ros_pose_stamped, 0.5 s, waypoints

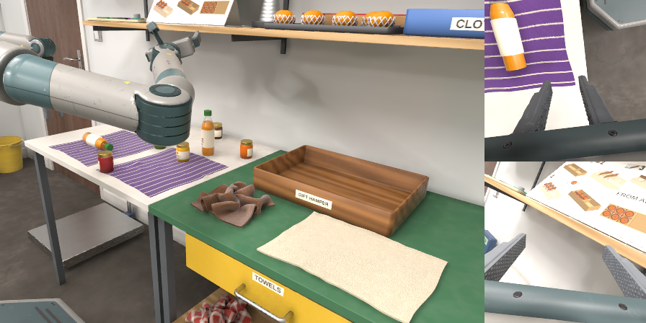R 653 -205 452, 75 65 14, 59 -75 31, 128. L 455 334 147, 0 -1 -100, -100 2 0, 45. Base. Camera -195 -1180 529, 72 59 -36, 64 -77 3
right_pose: {position: {x: 0.6533, y: -0.2048, z: 0.4524}, orientation: {x: -0.570, y: -0.323, z: -0.741, w: 0.148}}
right_gripper: {position: 0.1280}
left_pose: {position: {x: 0.4555, y: 0.3341, z: 0.1475}, orientation: {x: 0.700, y: -0.714, z: 0.004, w: 0.001}}
left_gripper: {position: 0.0447}
base: {forward: 0.0000, left: 0.0000, turn_left: 0.000}

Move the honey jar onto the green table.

right_pose: {position: {x: 0.6959, y: -0.1597, z: 0.3590}, orientation: {x: -0.769, y: -0.134, z: -0.594, w: 0.193}}
left_pose: {position: {x: 0.4556, y: 0.3344, z: 0.1473}, orientation: {x: 0.700, y: -0.714, z: 0.004, w: 0.002}}
base: {forward: -0.0001, left: 0.0000, turn_left: 0.000}
